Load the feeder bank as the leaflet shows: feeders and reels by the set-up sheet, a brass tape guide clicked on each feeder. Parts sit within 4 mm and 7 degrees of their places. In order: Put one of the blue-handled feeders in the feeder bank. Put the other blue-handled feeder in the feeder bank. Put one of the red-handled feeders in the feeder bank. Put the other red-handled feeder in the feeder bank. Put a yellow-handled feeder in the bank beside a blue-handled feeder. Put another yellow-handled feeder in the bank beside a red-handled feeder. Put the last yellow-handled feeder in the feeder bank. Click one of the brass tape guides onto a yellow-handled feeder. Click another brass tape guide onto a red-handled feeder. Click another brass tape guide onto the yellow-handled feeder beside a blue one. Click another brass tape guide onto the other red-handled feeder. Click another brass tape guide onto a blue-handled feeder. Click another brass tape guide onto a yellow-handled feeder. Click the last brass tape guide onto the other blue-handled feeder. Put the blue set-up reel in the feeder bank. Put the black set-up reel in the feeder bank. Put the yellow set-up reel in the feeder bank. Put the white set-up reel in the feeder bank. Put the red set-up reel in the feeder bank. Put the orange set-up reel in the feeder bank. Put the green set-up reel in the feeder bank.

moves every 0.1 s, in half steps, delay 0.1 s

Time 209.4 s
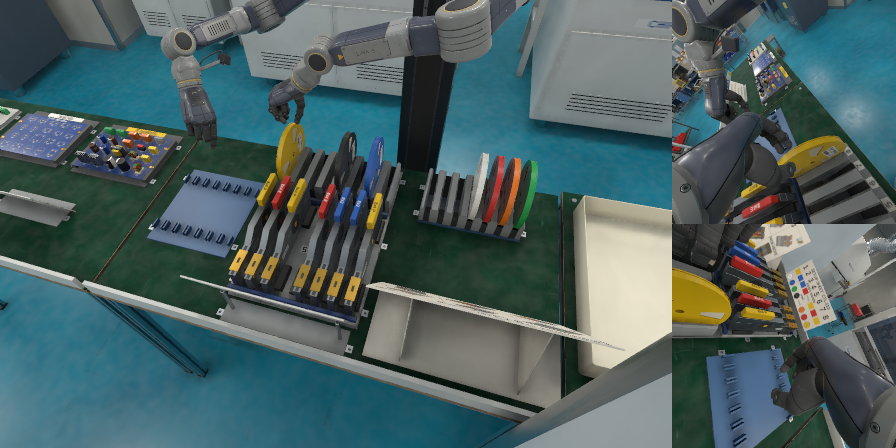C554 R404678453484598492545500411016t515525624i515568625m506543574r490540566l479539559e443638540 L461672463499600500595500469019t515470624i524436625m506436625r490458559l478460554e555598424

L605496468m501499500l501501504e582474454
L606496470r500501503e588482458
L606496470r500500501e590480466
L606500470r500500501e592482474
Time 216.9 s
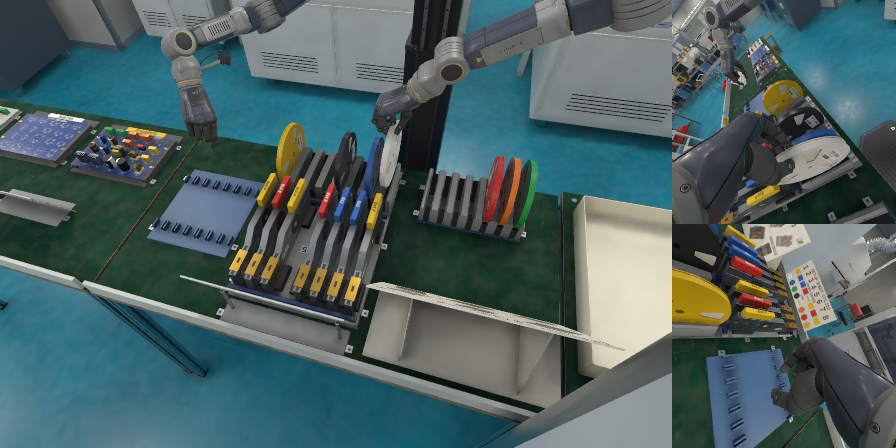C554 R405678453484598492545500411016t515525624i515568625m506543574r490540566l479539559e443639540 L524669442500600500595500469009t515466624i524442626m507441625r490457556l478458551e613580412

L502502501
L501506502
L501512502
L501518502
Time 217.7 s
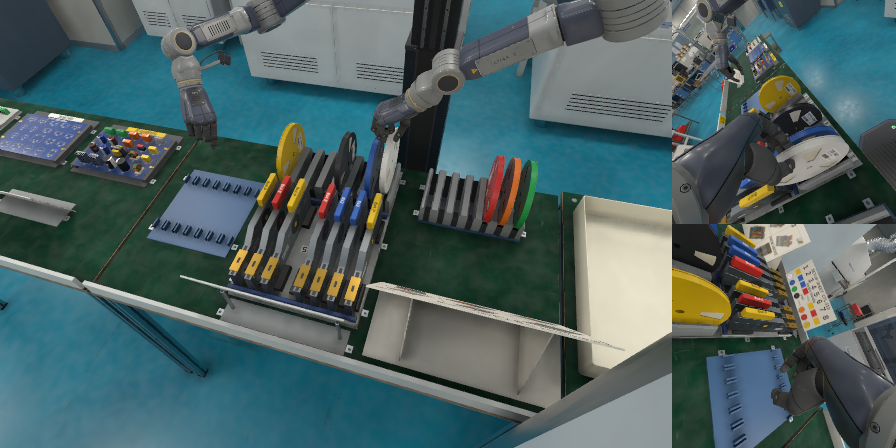C554 R405678453484598492545500411016t515525624i515568625m506543574r490540566l479539559e443639540 L524676442500600500595500469009t515466624i524442626m507441625r490457556l478458551e610584410

L504534501e486518496
L503526503
hold
L503502503
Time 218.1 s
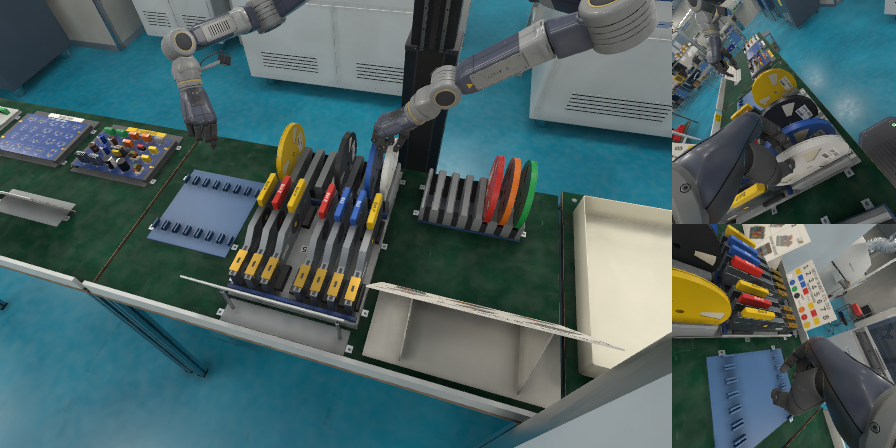C554 R405678453484598492545500411016t515525624i515568625m506543574r490540566l479539559e443639540 L524684442500600500595500469009t516466624i524442626m507442625r490457556l478458551e607588409

hold
hold
Lt501493498i499504499m500503499
L502498501t500499500i500501500m500501500
Lt500501500i500498500m500498500
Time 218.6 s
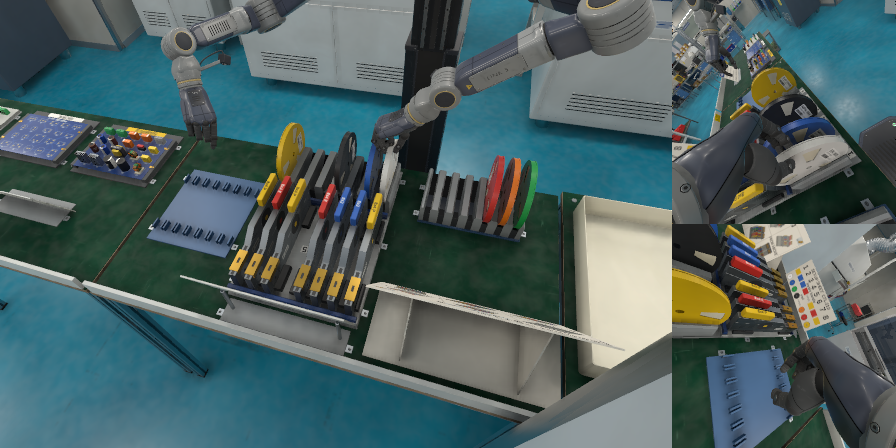C554 R405678453484598492545500411016t515525624i515568625m506543574r490540566l479539559e443639540 L524685442500600500595500469009t515466624i524442626m507442625r490457556l478458551e607588409

L502496501t500502500i500497500m500497500
L502482501t500503500i500496500m500496500
L504464501
L514448498t500501500i500497500m500498500r500501502l500501501
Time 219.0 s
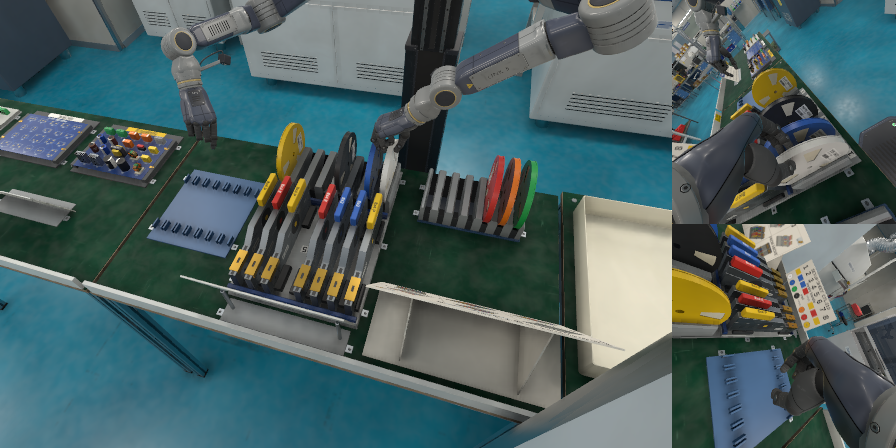C554 R405678453484598492545500411016t515525624i515568625m506543574r490540566l479539559e443639540 L524683442500600500595500469015t515469624i524439626m507438625r490457556l478458551e608587409

L530442495r500502506l501502505e550472514
L556458485r500501504l500501504e581486519
L581478477t500501500m500499500r500503504l500501503e607508528
L594490473r500502504l500500502e619524539
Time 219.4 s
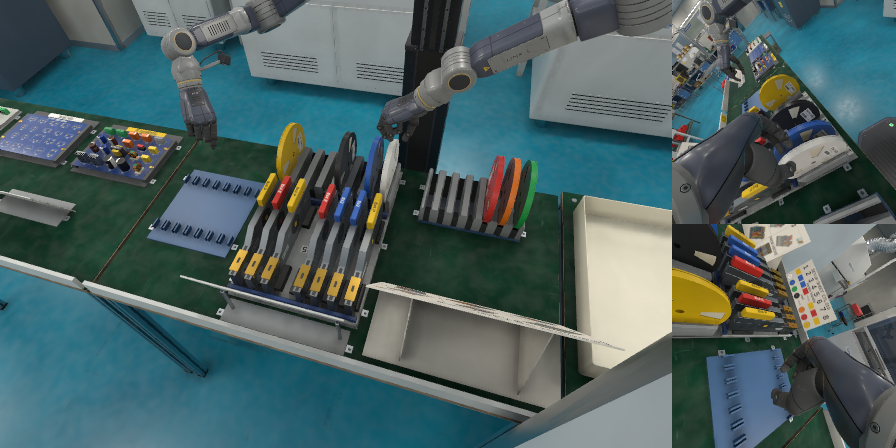C554 R404678453484598492545500411016t515525624i515568625m506543574r490540566l479539559e443639540 L530672440500600500595500469019t515470624i524436626m507436625r490459560l478460555e619582412

L600494471e623526552
L602496471500500500500l501500502e619528566
L599496469r500500502e602526573
L599496469l500500502e594520580
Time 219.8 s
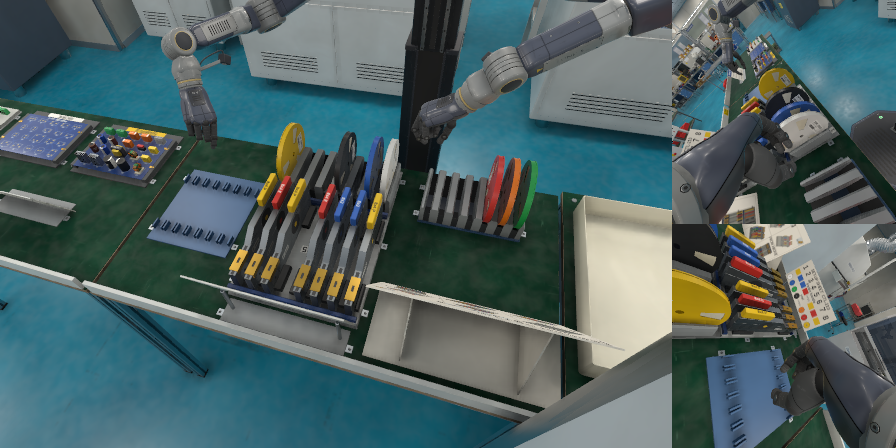C554 R405678453484598492545500411016t515525624i515568625m506543574r490540566l479539559e443639540 L551671433500600500595500469020t515471624i524436626m507436625r490461564l478460557e646587424

L599494469r500499501l500500502e578518583
L601496469r500499501e565516583
L599496469e551512576
L592502472e539510565
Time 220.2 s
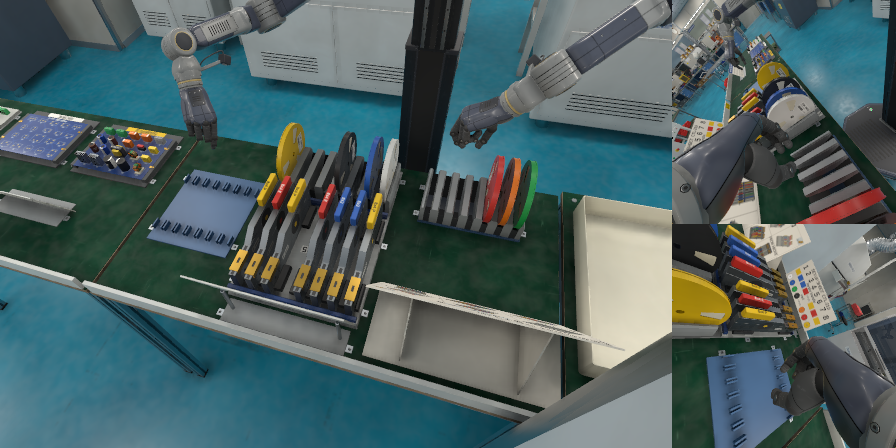C554 R405678453484598492545500411016t515525624i515568625m506543574r490540566l479539559e442639540 L573670427499600500595501469020t515471624i524436626m507436625r490460566l478461559e664592442

L578512476e525514549
L552532484e511522522
L525548492e502526501
L508548498e497524490
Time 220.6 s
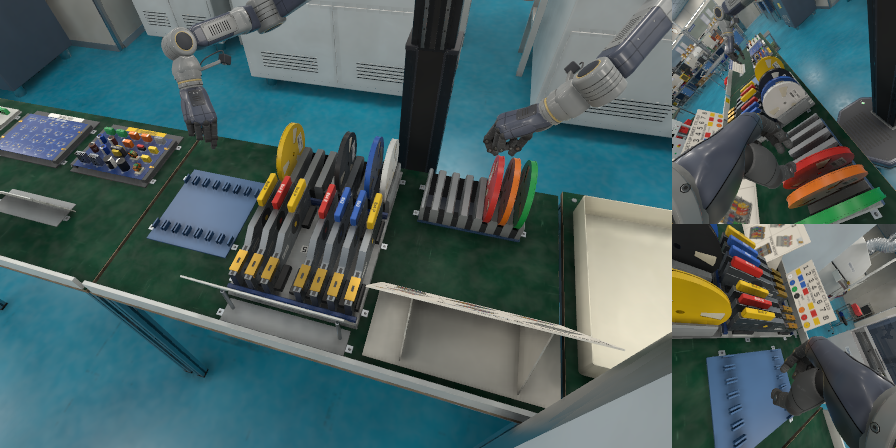C554 R405678453484598492545500411016t515525624i515568625m506543574r490540566l479539559e442639540 L589673421499600500595501469020t515471624i524436626m507436625r490460566l478460559e670596454

Re500500500 L502540499e495520491
L501532502e495518491
L501528504e496516493
L502518501
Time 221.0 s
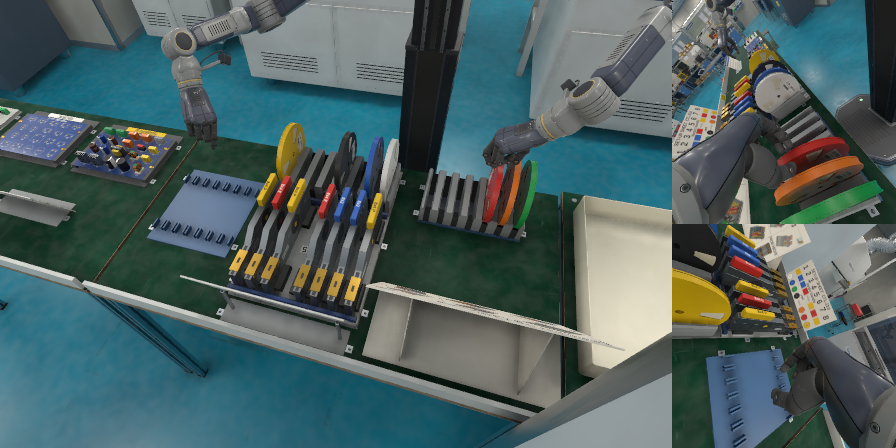C554 R405678453484598492545500411016t515525624i515568625m506543574r490540566l479539559e442638540 L590682421500600500595500469020t515471624i524436626m507436625r490460566l478460559e670600452

hold
L501500502
hold
hold
hold
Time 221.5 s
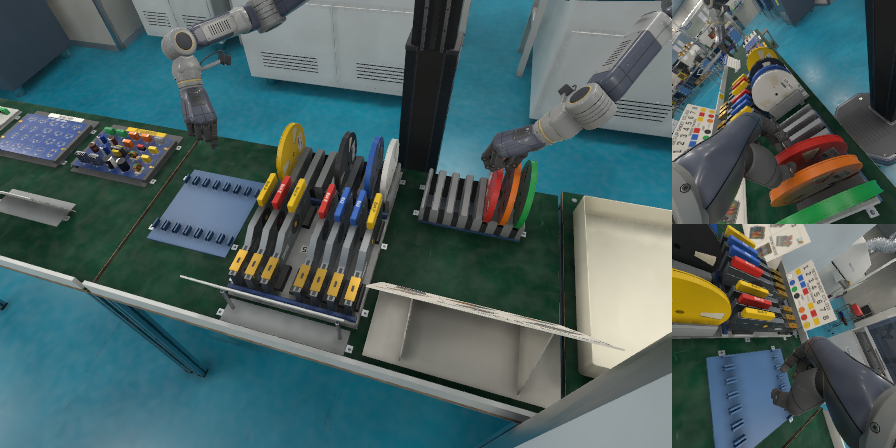C554 R405678453484598492545500411016t515525624i515568625m506543574r490540566l479539559e443638540 L590684421500600500595500469020t515471624i524436626m507436625r490460566l478460559e670602452

L501498502
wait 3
L501500502t500496500i500507499m499505500
L501502502
Lt500496500i500506500m500505500
Li499500500m500504500
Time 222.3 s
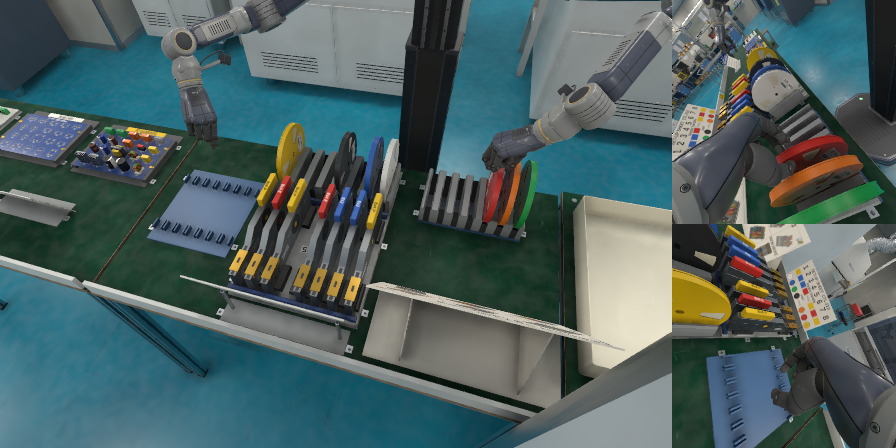C554 R405678453484598492545500411016t515525624i515568625m506543574r490540566l479539559e443638540 L590685421500600500595500469012t515468624i524441625m506440625r490460566l478460559e670602452

Lt500496499i499502499m500501499r500500499
Lt501490497i499504498m500503498r500500497l501500498
Lt501486495i499506497m500505497
L501496502i499506498r500500497l501500497
L501480502t501488496i499507498m499506498r500500497
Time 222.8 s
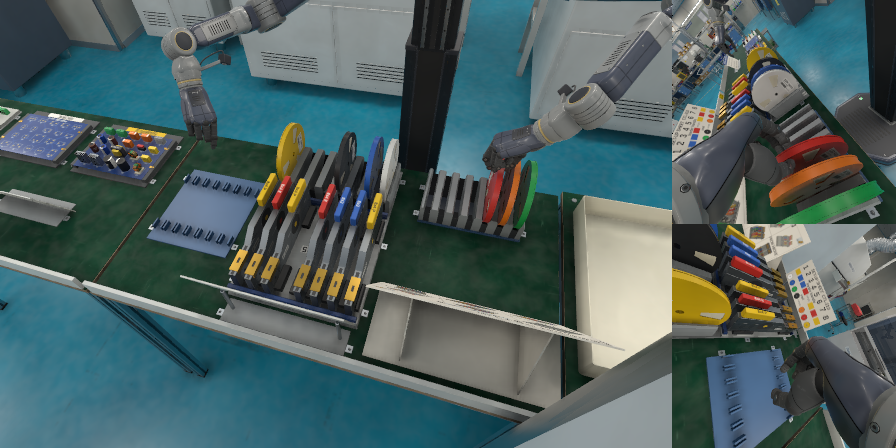C554 R405678453484598492545500411016t515525624i515568625m506543574r490540566l479539559e443638540 L590685421500600500595500469010t515466624i524441625m506441625r490460564l479460558e670602452

L501460502r500500497l500500498
Re499502498 L501438502r500500497l500500498e505462509
L499418502r500500497l500500498e503452510
L489408505e500448508
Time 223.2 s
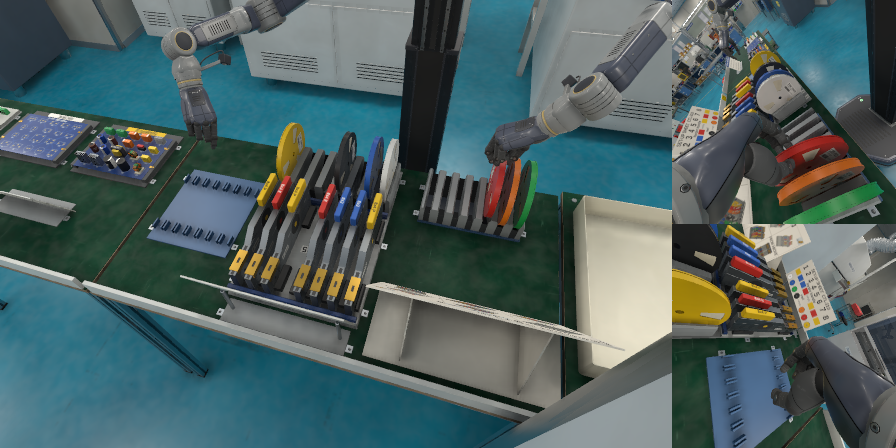C554 R405678453484598492545500411016t515525624i515568625m506543574r490540566l479539559e443638540 L590677421500600500595500469009t515466624i524442625m506441625r490460560l479460555e670597453

L472410511r500499498l500499498e493450496
L445426519e485454477
L425442527e475460460
L415452530m500506497r499499499l500499498e465466448
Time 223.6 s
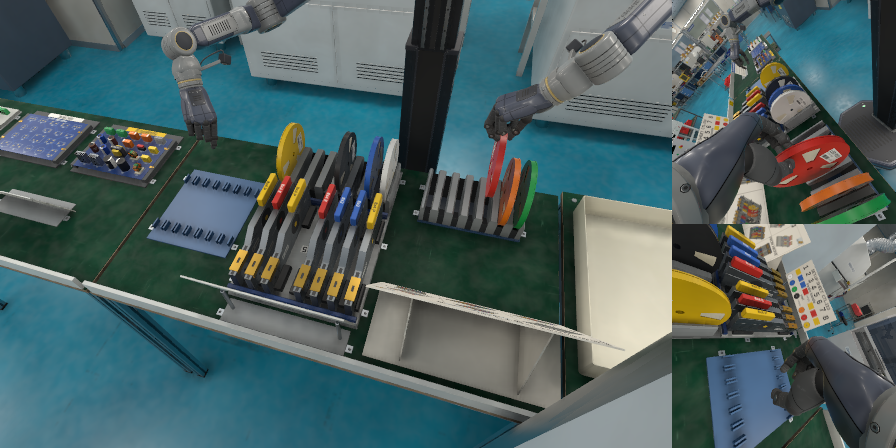C554 R405678453484598492545500411016t515525624i515568625m506543574r490540566l479539559e443639540 L583658423500600500595500469009t515466624i524442625m506441625r490459558l479459553e669586452

L411454530e463488440
L411454531e461518435
L411454531r500499499e453528429
L413454531e442518428
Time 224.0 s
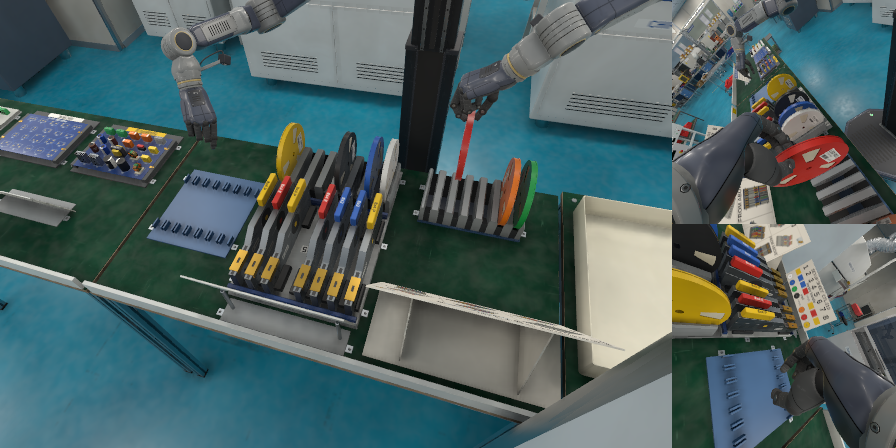C554 R405678453484598492545500411016t515525624i515568625m506543574r490540566l479539559e442639539 L564648429501600500595499469009t515466624i524442625m506441625r490458557l478459551e660583439

L413456531e427518426
L411458531e422508430
L409460532e408484438
L407468531e401464449
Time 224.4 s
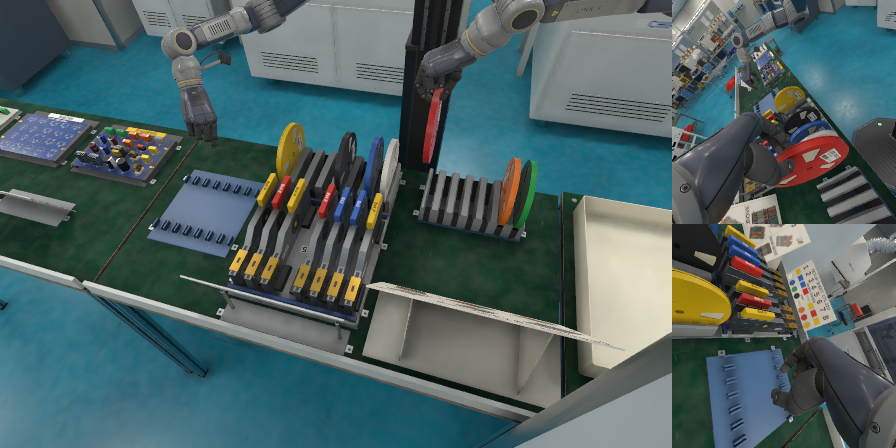C554 R405678453484598492545500411016t515525624i515568625m506543574r490540566l479539559e443639540 L544639436500600500595499469009t515466624i524442625m506441625r490458556l478458551e645586424

L406476533e395460459
L406484533e389468467
L406490533e390474475
L406496533e390482484
